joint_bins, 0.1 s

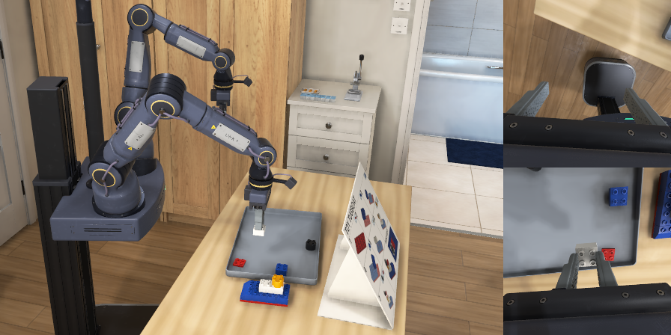R joints 13 33 10 94 -31 56 25, 491 -277 941, 0 0 -100, -19 -98 0, 24. L joints -15 6 -9 110 -21 68 15, 375 234 1069, 0 0 -100, 0 -100 0, 110. Torso joints 539. Camera 413 -1752 1798, 3 91 -42, 100 -2 2

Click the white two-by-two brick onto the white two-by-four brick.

137 128 127 121 130 130 114 1 128 128 128 128 128 128 128 255 128
